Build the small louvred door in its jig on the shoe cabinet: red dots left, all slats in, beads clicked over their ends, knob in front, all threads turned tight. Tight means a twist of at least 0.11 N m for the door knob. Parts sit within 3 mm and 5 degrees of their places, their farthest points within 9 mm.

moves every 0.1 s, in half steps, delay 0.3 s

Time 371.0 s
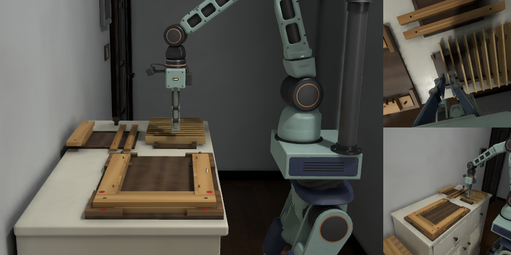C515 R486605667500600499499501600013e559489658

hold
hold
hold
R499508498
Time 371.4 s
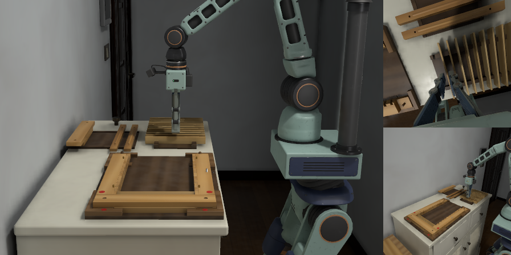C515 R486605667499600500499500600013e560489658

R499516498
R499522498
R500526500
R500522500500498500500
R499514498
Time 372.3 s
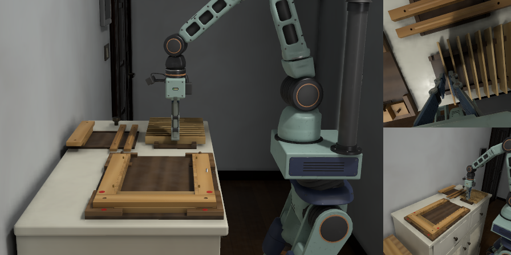C515 R485611667499600500499500600013e556490657

hold
hold
hold
hold
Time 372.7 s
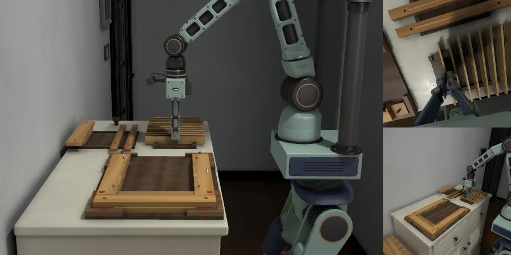C515 R485611667499600500499500600004e556490657

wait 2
R500490500
R502476499
R501456494
R498442486497500500500
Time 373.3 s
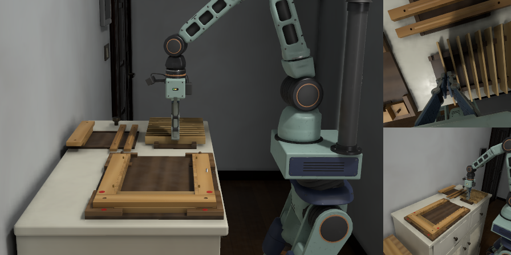C515 R485611667499600500499500600004e556490657

R496446464493500498500
R494462440489500499500
R492480415483500498500
R492494400479500499500
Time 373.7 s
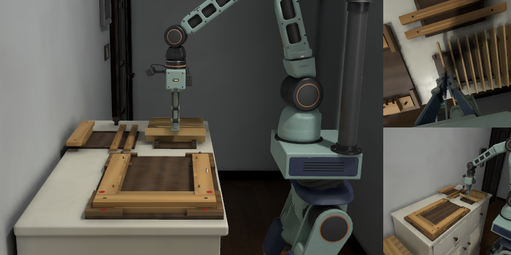C515 R485601664499600498499502600004e562488658

R491502396479502499500
R491502393477500501500
R491502393477500501500
R491502396477500501500
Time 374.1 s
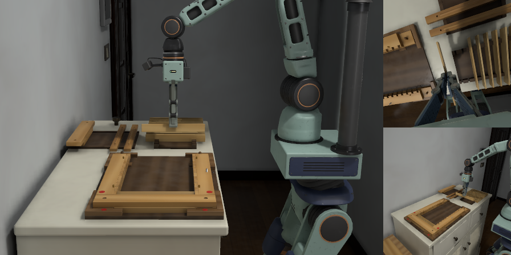C515 R484597645500599486499514599004e561488656

R490502394477500501500
R491502393479500499500
R491502393479500499500
R491502396477500501500
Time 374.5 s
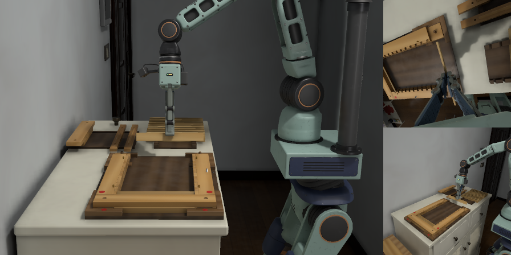C515 R482598622500595470499530595004e557490653

R491500396477500501500
R490500394477502501500e475512476
R490502394477502501500
R491504396477500501500
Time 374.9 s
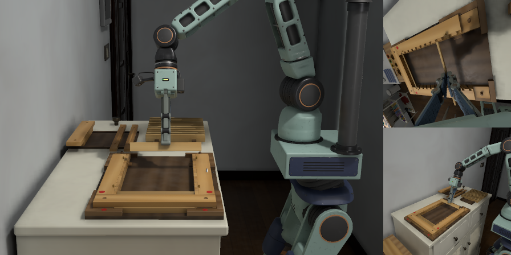C515 R480598598501590456499544590004e551492650

R492506403480500501500
R493514410483500501500
R494522427487500500500
R498528447493502501500
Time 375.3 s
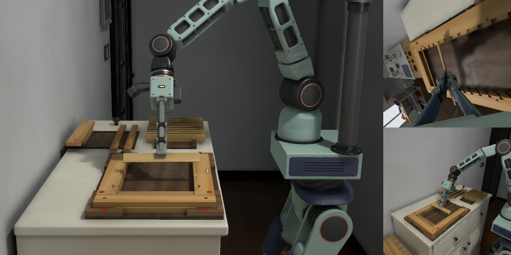C515 R479598575501581442499558581004e545495644

R499522467
R499516483498500501500
hold
hold
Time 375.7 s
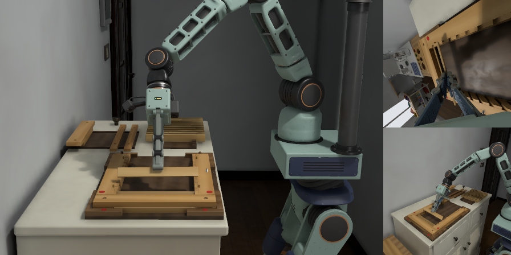C515 R478603560501577436499564577004e539499640

R501500502
hold
hold
R499500498500502503500
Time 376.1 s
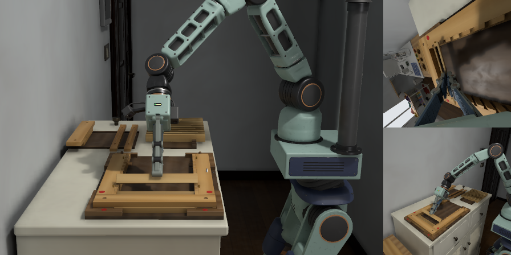C515 R478604559501576435499565576004e538500640

R499504498498504504500
R499508496
R499512490
R499520483500498497500
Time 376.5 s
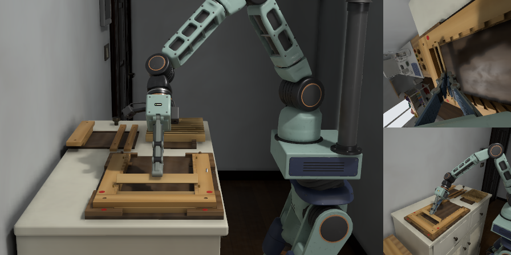C515 R478604559500576435499565576004e538500640

R501526479500496497500
R499524480
R498518486
R499508493500500500500
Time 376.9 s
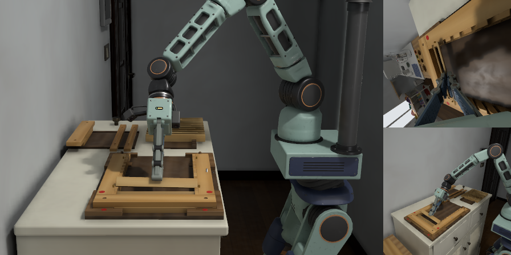C515 R477608556500576435499565576004e535502638

R500502497
hold
hold
hold
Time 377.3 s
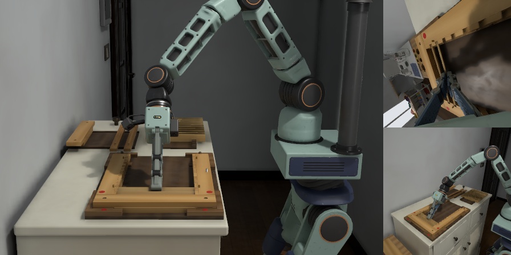C515 R477611553501576435499565576004e533504637

R500500500500500500510
R500500500500500500507
hold
hold
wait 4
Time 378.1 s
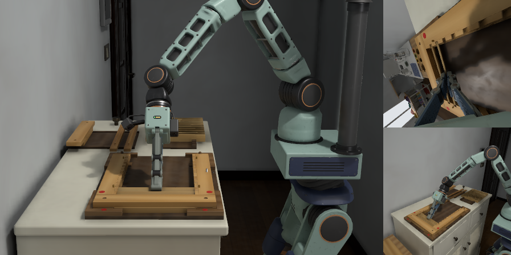C515 R477611553501576435499565576010e533504637

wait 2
R501492507
R500480518
R498464535
R499456552503500500500
R503460576507500499500
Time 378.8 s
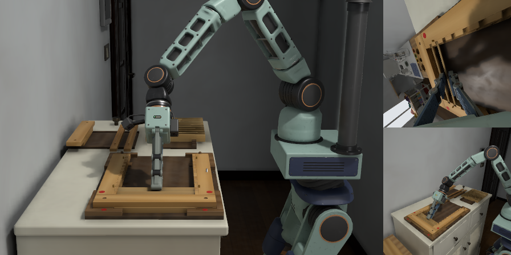C515 R477610554501576435499565576013e535502638

R507472596514500498500
R507488606518500500500
R507496609520500499500
R507500609520500499500
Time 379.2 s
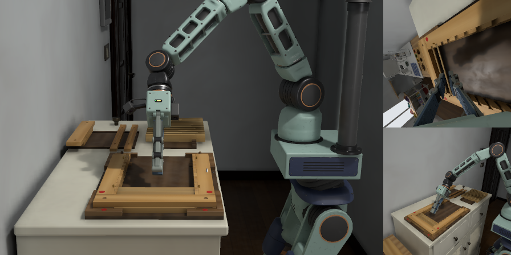C515 R478601568500578438499562578013e543496644

R508502610521500501500
R508500610523498499500
R508500610523498499500
R508502610522500498500
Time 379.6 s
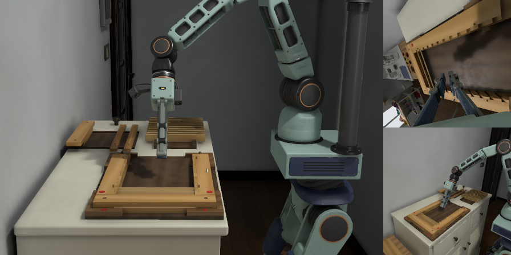C515 R479600592500586449499551586013e550492650

R507500609520500499500
R506500610521500501500
R508500610523500499500
R510500609523500499500
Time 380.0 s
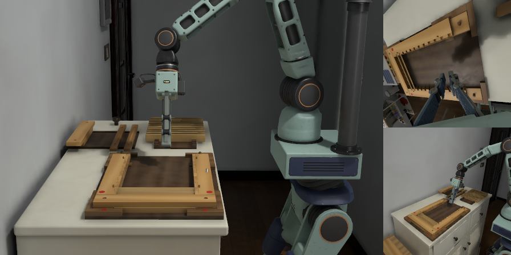C515 R481600616500593463499537593013e556490654

R507500609521500501500
R508500610521500501500
R509500607521500501500
R506502604520500499500
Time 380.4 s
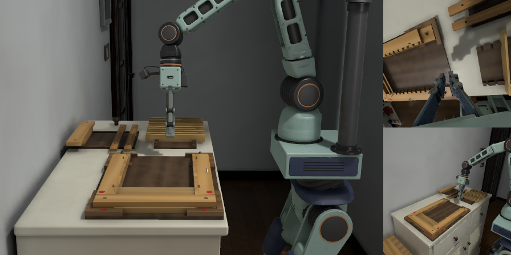C515 R483600640499598478499522598013e560489657

R506506594520498499500
R504516577517500499500
R505524553513500500500
R503524529
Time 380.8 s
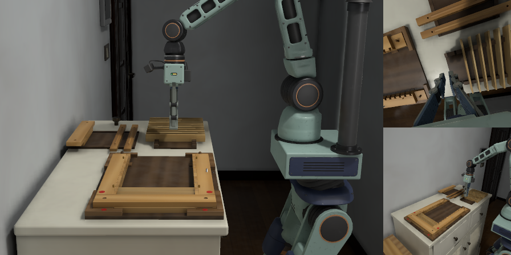C515 R484600663499600492499508600013e561489659

R502520512
hold
R499504498
hold
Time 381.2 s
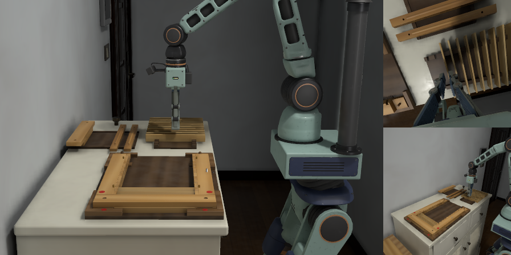C515 R485605673499600499499501600013e558489659

hold
hold
hold
R500506500
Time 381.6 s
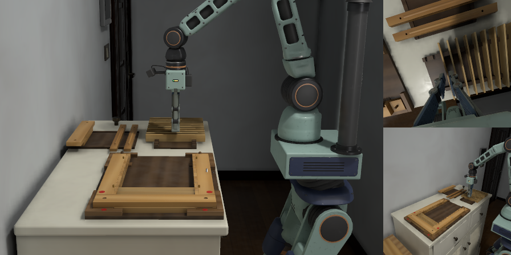C515 R485606673499600500499500600013e558489659

R500512500
R500518500
R500522500
R500520500
R500512500
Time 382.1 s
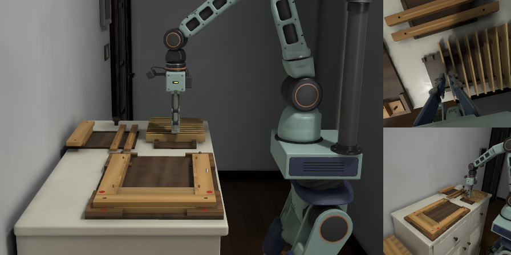C515 R485608673499600500499500600013e557490659

hold
R500502500
R500500500500500500487
R500500500
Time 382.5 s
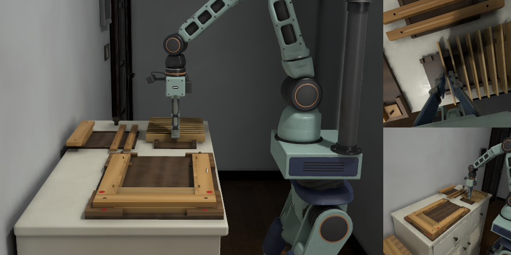C515 R485611673499600500499500600013e555490659

hold
hold
hold
hold
